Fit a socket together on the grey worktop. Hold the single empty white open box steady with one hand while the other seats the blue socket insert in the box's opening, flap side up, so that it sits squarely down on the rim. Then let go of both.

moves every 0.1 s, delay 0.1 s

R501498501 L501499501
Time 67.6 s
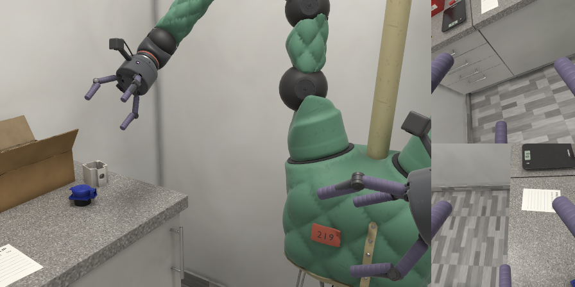C519 R445559476462550422409464521102e531467527 L539565365425546548552497585102e629489395

R498500508499500501500 L500499503
R494504518497501503500 L498499507500501499500
R488511533496502504500 L495499512499502499500
R482517546495503505500 L492500517499502498500
R479523554498504505500 L490501520499502498500
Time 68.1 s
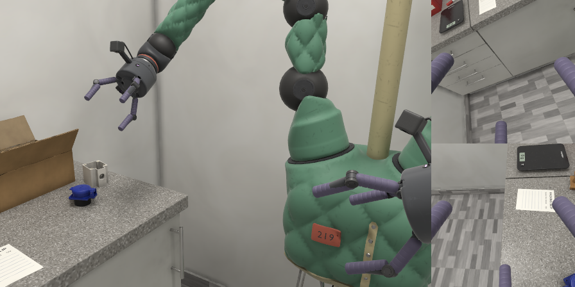C519 R442562486459545421411461524102e525470528 L537565368426547549554497584102e628488396

R478528556502504504500 L489501521499503498500
R480531554508503503500 L489501521499503498500
R481533552514502501500 L490501520499503498500
R483533547519502499500 L490500521499503498500
R486531542522502497500 L491500520499503498500
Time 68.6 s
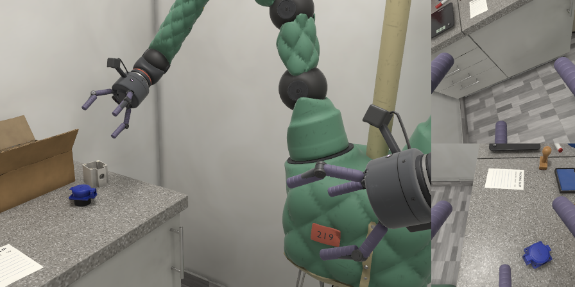C519 R433575507454551427414456523102e515476533 L532566377430550551557496582102e626487398

R488527535523501497500 L490501520499503498500
R491525530524501496500 L491502520500503498500
R492522525524501496500 L490502520500503498500
R494521523524500496500 L490501520499503498500
R494520521523500496500 L490501521499503498500
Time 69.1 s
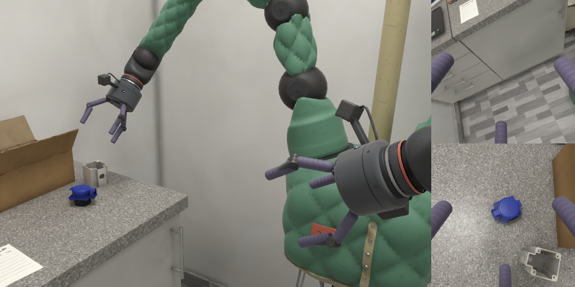C519 R427589522458577452411455507102e511478534 L527567386434553554561495579102e622485401

R495520520523500495500 L490501521499503498500
R495519518523500495500 L490501521499503498500
R496518517523500495500 L490502520499503498500
R496516515522500496500 L491502519
R497515513520500496500 L492501517500502498500
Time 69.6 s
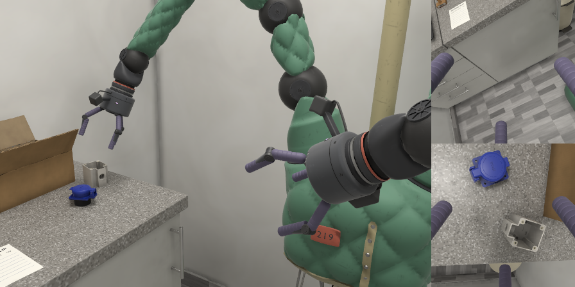C519 R425597530464591478408462493102e507479533 L522568394438556555564494577102e618484403

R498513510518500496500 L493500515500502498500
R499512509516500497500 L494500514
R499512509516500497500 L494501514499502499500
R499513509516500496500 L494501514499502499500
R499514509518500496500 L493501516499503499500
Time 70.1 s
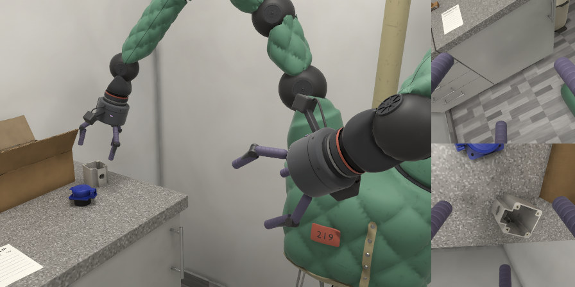C519 R424604534469595502406470484102e502481531 L518569401441558557566493575102e615484405

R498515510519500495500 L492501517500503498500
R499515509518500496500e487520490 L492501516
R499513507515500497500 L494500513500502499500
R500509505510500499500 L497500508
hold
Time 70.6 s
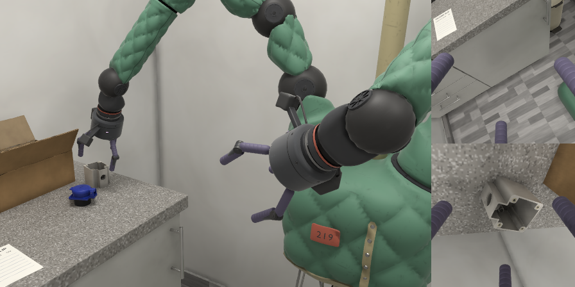C519 R422611537475593525405481477102e496488527 L515570407445559559568492573102e612484406

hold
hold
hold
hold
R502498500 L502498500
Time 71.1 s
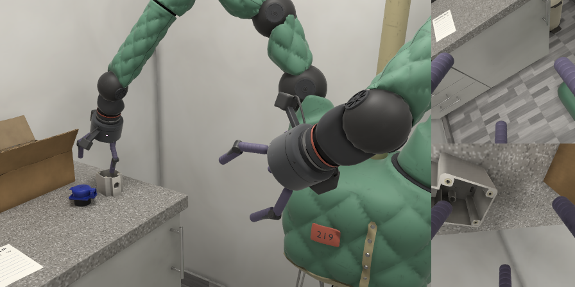C519 R422612537475593528405481477102e495489526 L514571408445559559568492573102e611484407

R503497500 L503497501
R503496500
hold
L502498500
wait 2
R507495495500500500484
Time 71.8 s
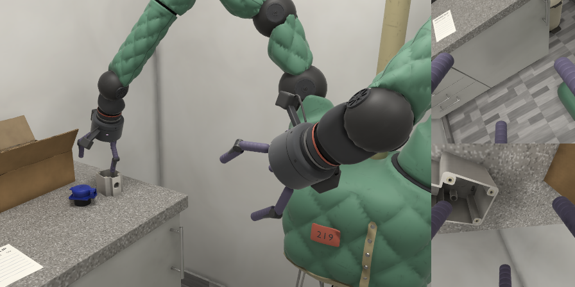C519 R423611537475593528405481477102e496489526 L515570408445559559568492573102e611484407

R513493488
R519496480
R522503476
R522512476
R520519479
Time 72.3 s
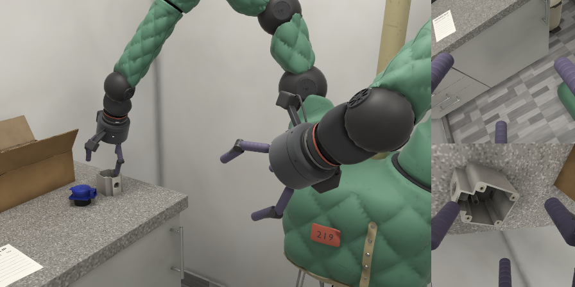C519 R430612529475593528405481477086e499487524 L515570407445559559568492573102e611484407

R515525485
R510528491
R504524497
R501516501
R500507502
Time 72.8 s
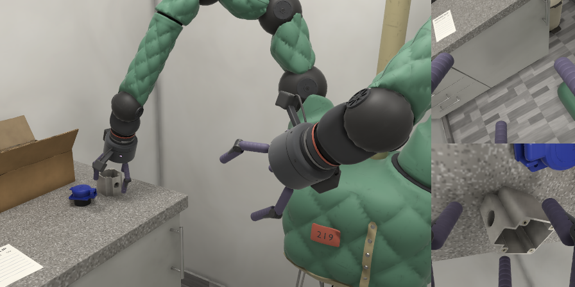C519 R433622525475593528404481477086e496493522 L515570408445559559568492573102e611484407

hold
hold
R501498500500499500460
R501498500500499500460
R501498500500500500460
hold
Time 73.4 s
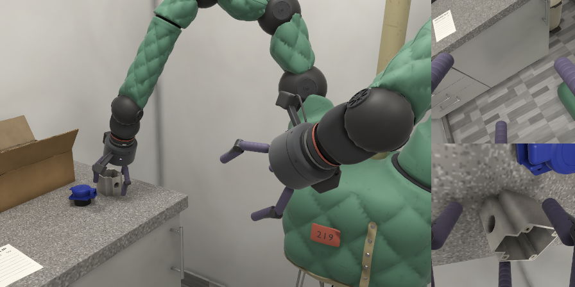C519 R433624526475593528405482476081e495494522 L515570408445559559568492573102e611484407

R502498500500500500460
R502498500500500500490
R502498501500500500490
R501498501500500500490
hold
hold
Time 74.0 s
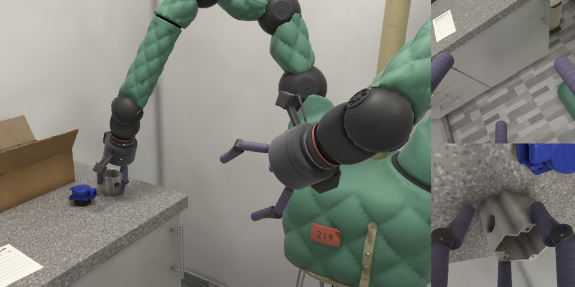C519 R433624526475593528405482476064e495494522 L515570408445559559568492573102e611484407

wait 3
R502494500500497500500
R504489501500492500500
R507486501500486501500
R510486502500481501500
R512488501500479500500
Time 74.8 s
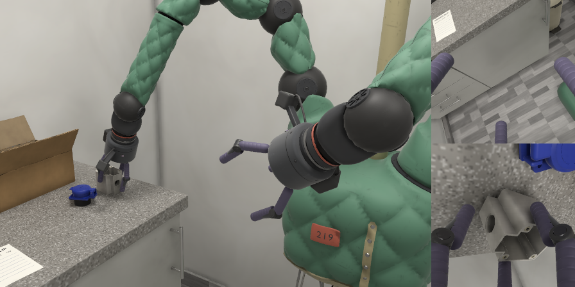C519 R434621526473593526407482469064e498492523 L515570408445559559568492573102e611484407

R513489501500478500500
R514492500500478500500
R515493500500477500500
R516495500499477500500
R516495500499477500500
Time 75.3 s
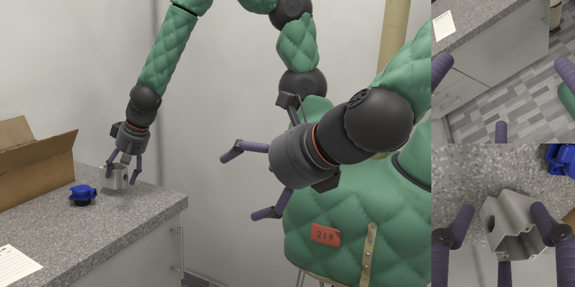C519 R439617526465593514425481437064e506486526 L515570408445559559568492573102e611484407

R515496500500477500500
R515496500500478500500
R514497500500478500500
R514497500500478500500
R514498500500477500500
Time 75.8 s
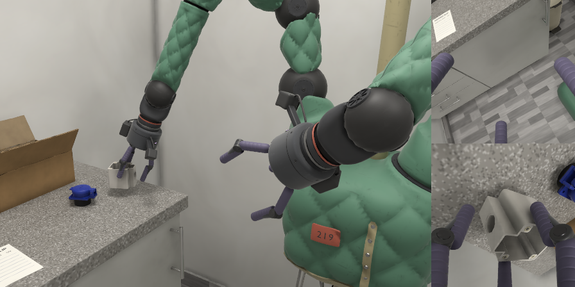C519 R445617526463593501451481415064e511483528 L515570408445559559568492573102e611484407

R513497500500477500500
R513498500500477500500
R512498500500477500500
R513499499500477500500e501501504
R512499499500477500500
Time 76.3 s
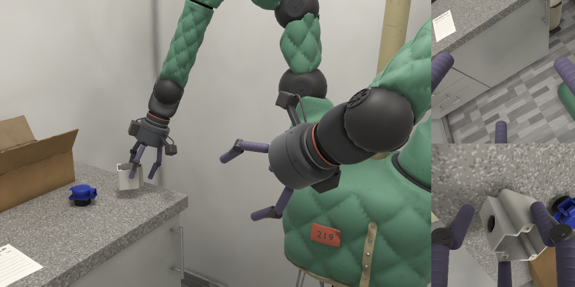C519 R450616526464593488483481403064e512482531 L515570408445559559568492573102e611484407

R512499499500478500500
R511499500500478500500
R511499500500478500500
R511500499500477500500
R510499499500477500500
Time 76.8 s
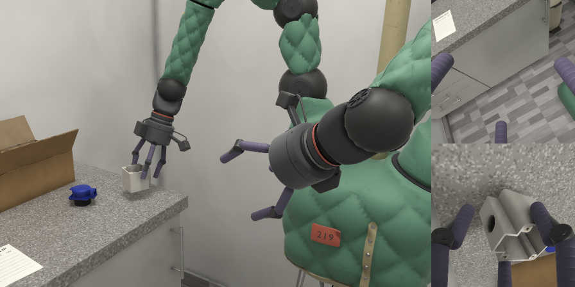C519 R455616525470593478514481403064e512482532 L515570408445559559568492573102e611484407

R510500498500477500500
R510500498500477500500
R509501498500477500500
R509501498500477500500
R508502497499478500500
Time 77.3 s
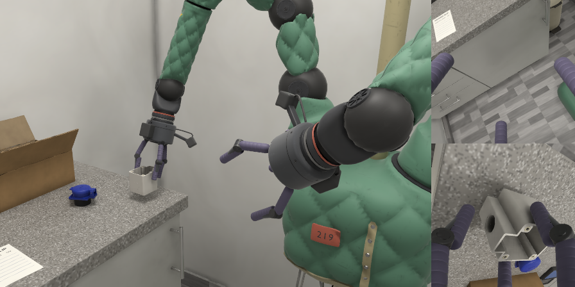C519 R458617524479593469547482414064e510482534 L515570408445559559568492573102e611484407

R508503497499478500500
R507505497500478500500
R506507498500477501500e491511502
R504508498500478501500
R503510498500482500500
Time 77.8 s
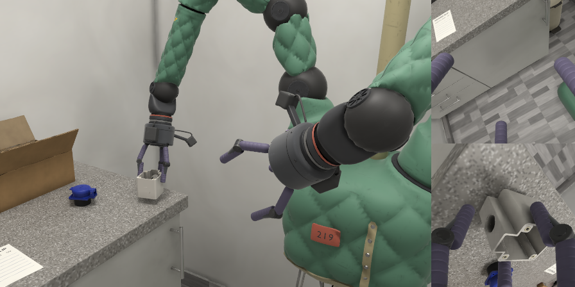C519 R461620523491593463573481435064e506485535 L515570408445559559568492573102e611484407

R502511499500488500522
R501508499500494500500
R501503500
hold
hold
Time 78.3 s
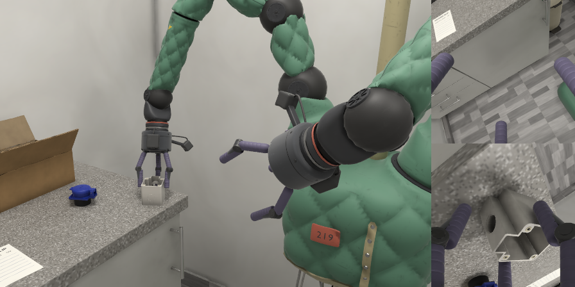C519 R461624523498593462584481449077e502490536 L515570408445559559568492573102e611484407

hold
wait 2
R501486506
R501475511
R498465516500504502500
R497466516500509502500 L502499502
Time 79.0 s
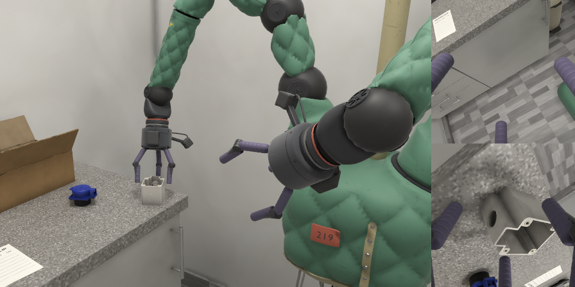C519 R461619525497593462584482448086e506485536 L515570408445559559568492573102e611484407

R494471514501516504500 L500500511499501499500
R492478512501520505516 L498501523499503498500
R490482510501522506500 L494503538499505496500
R488484508501522506500 L492504549499506495486
R485486506501523506500 L488506554498507495500
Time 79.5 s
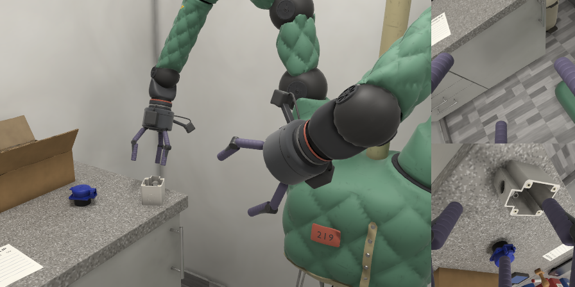C519 R458609530483592466571487431086e513480534 L514571414448561560570491571102e610483409

R482487504500523506500 L486507555498507495500
R479489501500523506500 L483508554498507495500
R477491498499523506500 L481509554499507495500
R476493495499523505500 L479509553499507495500
R476494494498523504500 L478509552499507495500
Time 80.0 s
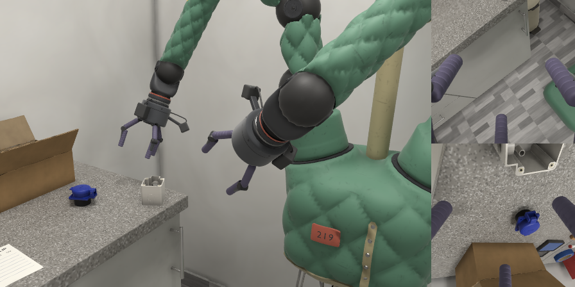C519 R448604531463590476540492409102e518477531 L505575440461567563577486562088e596482419

R476495491498523504500 L477509550499507496500
R476496490497523503500 L476510550499507496500
R477496487497523502500 L474512549499507496500
R477497486496523501500 L473513548499507495500
R477499484496523500500 L472514547499507495500
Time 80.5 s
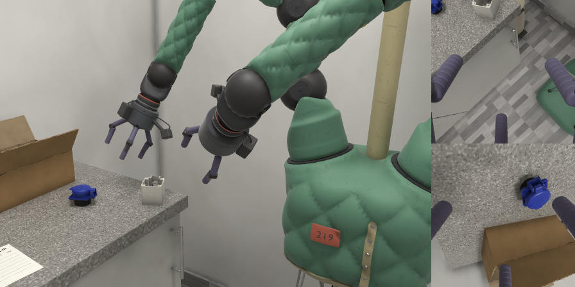C519 R437603527453588488506490401102e515478529 L494581462474571565582481554088e580487429

R478500483496523500500 L471514546500507495500
R480501482495523499500 L471515545500507496500
R482502482495523498500 L470517544500507496500
R484505481495522496500 L470518543499507496500
R486508481495522495500 L469520542499507496500
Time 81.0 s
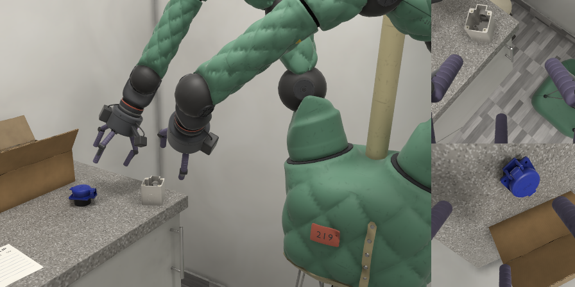C519 R428604520453588498474484405102e508479527 L482587480486573567586475545088e565496438

R490512482495522494500 L468522540499507496500
R493514483495521493500 L469525538500507495500
R497514486496515495500 L471528534500506496500
R499514488498509497500 L473530529500506496500
R501511493499504499500 L478529522500504497500
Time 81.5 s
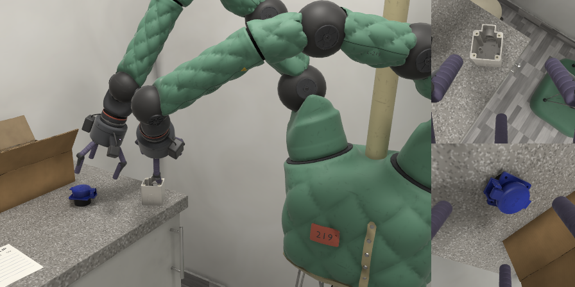C519 R423610512462592505444481419102e497483523 L467598498499575567588469536088e548516451

L485525515
L492517508
R502498500500500500500 L497507503501500501500
R502498500
hold
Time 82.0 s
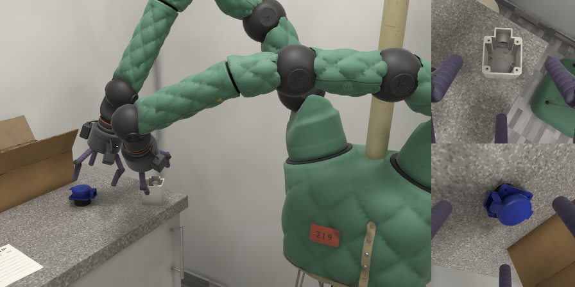C519 R423613510463593506441481421102e494485522 L460608504504574567588466532088e541534457

hold
R500504501500500500477 L501505496500500500497
R498510502500499500500 L501512491
R495516502 L502520492
R493518501 L502524497500500501500
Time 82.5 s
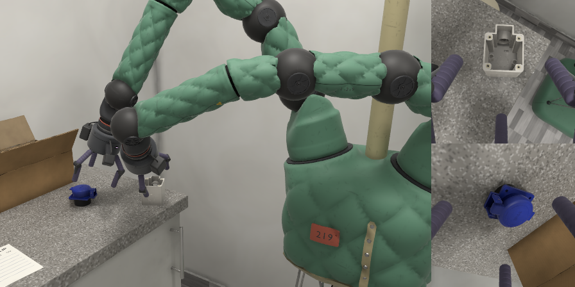C519 R422616511463593506441482421100e492487522 L460611502504574567588466532088e540537456

R493518501500499500500 L503524506
R494518502e481515500 L503522512
R495513502e484512500 L503516513
R498509501e489511499 L502510509
Re495508499 L502505505
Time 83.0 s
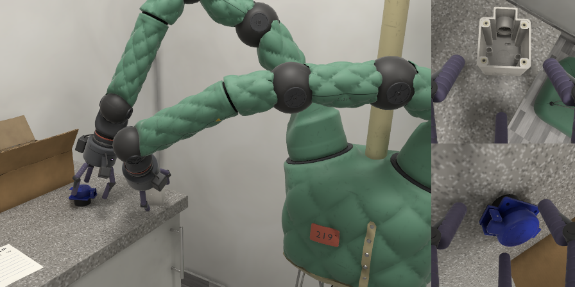C519 R419623511464593505442482420079e487492522 L460621505504574567589467532085e539542458

hold
hold
R502499500500500500460 L502498500500500500460
R501499500500500500460 L502498500500500500460
R502499500500500500460 L502498500500500500460
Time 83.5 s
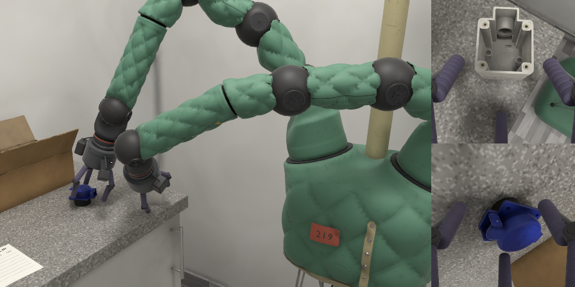C519 R419624511463593505442482420079e486493522 L460622506504574567589467532085e539543458

hold
R502498500500500501460 L502498500500500500460
R502498501500500501490 L502498500500500500460
R501498501500500500490 L502498500500500500490
R501498501500500500490 L502498500500500500490
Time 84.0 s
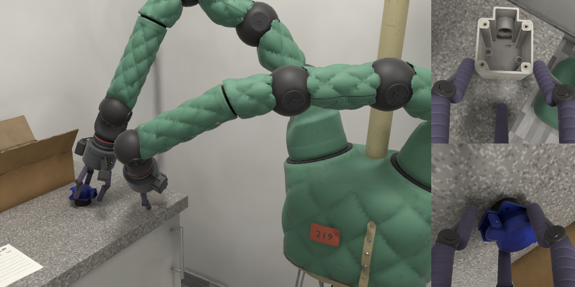C519 R419624511463593505442482420056e486493522 L460622506504574567589466532064e539543458

L502498501499500500490
hold
hold
L502499500
hold
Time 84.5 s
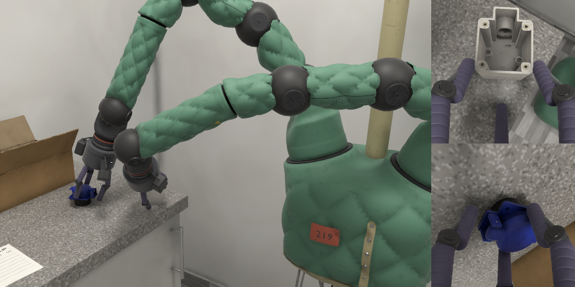C519 R418624511463593505442482420056e486493522 L460622506504575566589467532064e539543459

R502499500
L502499500500500501500
hold
hold
hold
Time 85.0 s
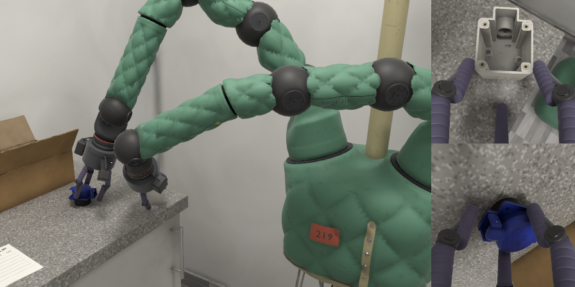C519 R418624511463593505442482420056e486493522 L460622506504574567589467532064e539543458

R502489501499497501500
R502480503499494501500
R502474507499491502500
R504477509499489501500
R505480509499488501500
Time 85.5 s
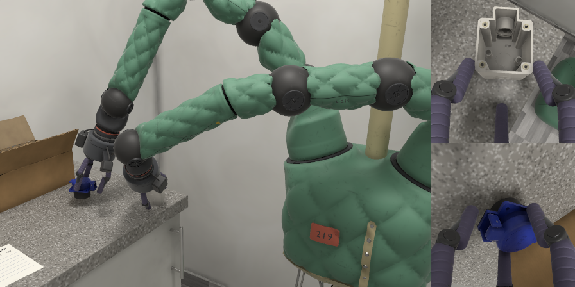C519 R419619512462592502449480417056e489490523 L460622506504574567589467532064e539543458

R504482509499489501500
R504486509499491501500
R504489509499492501500
R504491508499493501500
R504491507500493501500
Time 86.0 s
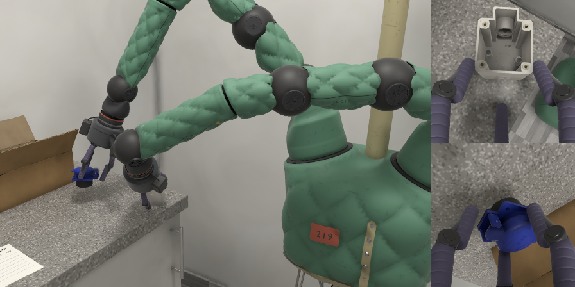C519 R420613516461592494462478410056e493484527 L460622506504574567589467532064e539543458

R504491508500493500500
R504491508499493500500
R504490508499493501500
R505490510499492501500
R506489512499491502500
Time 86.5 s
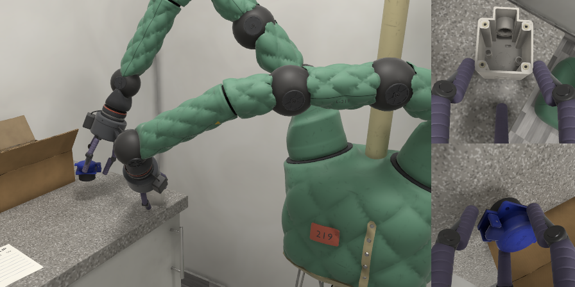C519 R421609520461591489472477407056e497482530 L460622506504574567589467532064e539543458

R507489514499490501500
R508489515499490502500
R511489518499487502500
R516488523498483502500
R521488528498479503500
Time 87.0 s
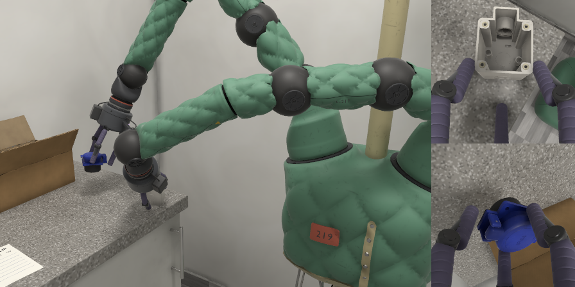C519 R425605528461590481490475404056e501479533 L460622506504574567589467532064e539543458

R525489529498477503500
R529492526498476503500
R531494521498476502500
R534496515498477502500
R535499510498477502500
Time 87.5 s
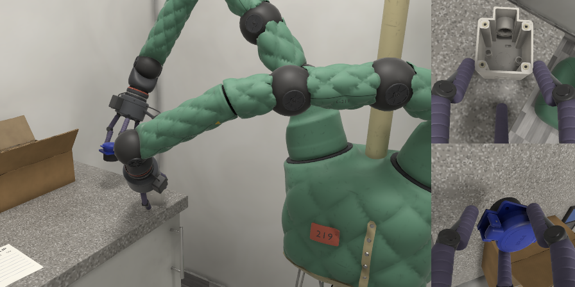C519 R437602538467588465525472407056e506478538 L460622506504574567589467532064e539543458

R536501503498477502500
R535502497498477502500
R533502491498477503500
R531502486498477503500
R528503481498477502500
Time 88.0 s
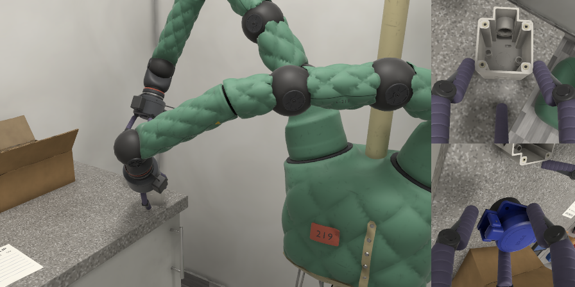C519 R450603537477586454553471420056e507478541 L460622506504574567589467532064e539543458

R525504477498477502500
R521505474497477502500
R518506472497477503500
R515508473498480502500
R512510476499486502500
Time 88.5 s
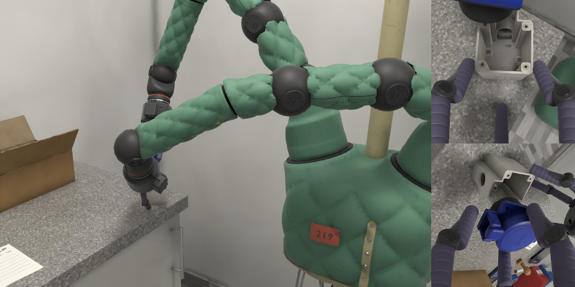C519 R460606526493583445580472447056e505479540 L460622506504574567589467532064e539543458

R508509483
R505505491
hold
hold
hold
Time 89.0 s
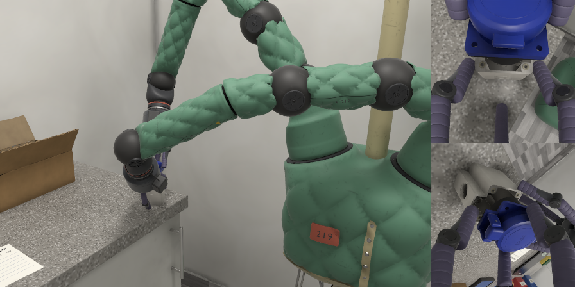C519 R462609521495583444583472452056e503481540 L460622506504574567589467532064e539543458

R501501500
R501504500
R501505500
R501504501
R501502501
R502501502
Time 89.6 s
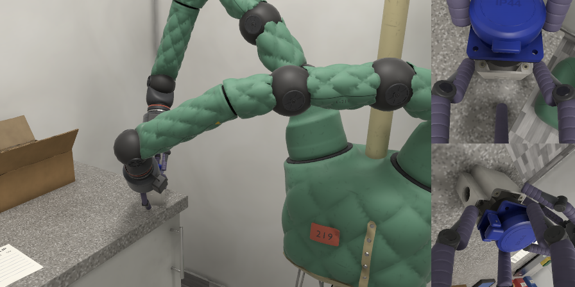C519 R461611521495583444583472452056e501482540 L460622506504574567589467532064e539543458

R502500502
R502500502501500500500
R501500500504500500500
R501500499508499499500
R501501497511500499500
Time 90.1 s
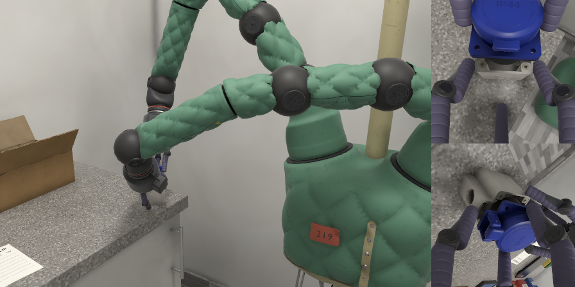C519 R461612521496584446583473451056e501482540 L460622506504574567589467532064e539543458

R501502496513500499500
R501505496512500500500
R501507497510500500500
R501508498506500500500
R501507499
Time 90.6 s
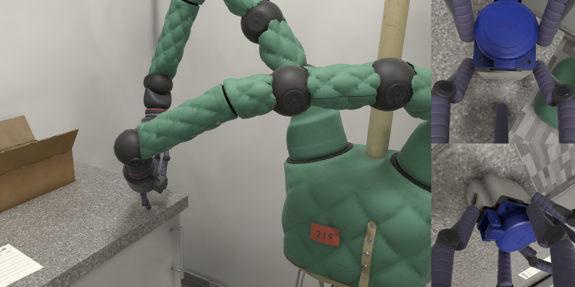C519 R461615520497593463583482447056e502479536 L460622506504574567589467532064e539543458

R501506499
L502498501500501500500
hold
hold
hold
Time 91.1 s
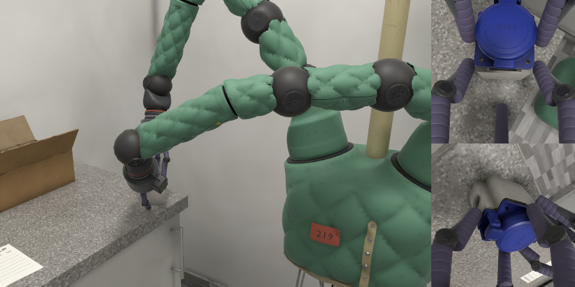C519 R461615520497593464583482447056e502480536 L460622506504574567589467532064e539544458

R501499499499499501500
R501495500500498501500
R501492500
R502490500
R502492500
hold
